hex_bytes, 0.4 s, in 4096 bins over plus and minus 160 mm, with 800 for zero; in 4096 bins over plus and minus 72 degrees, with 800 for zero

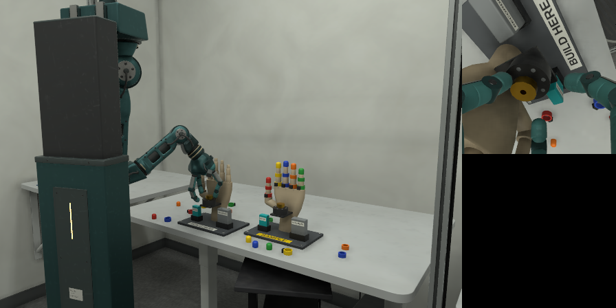R -101 336 1353, 6 97 23, -99 2 15, 61, tips 0 -40 153, 33 19 152, -33 19 153. Base. Camera 459, 0 14 99, 100 0 0

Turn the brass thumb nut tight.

8047D47FD80080080099080080E802800800800800800800800800800
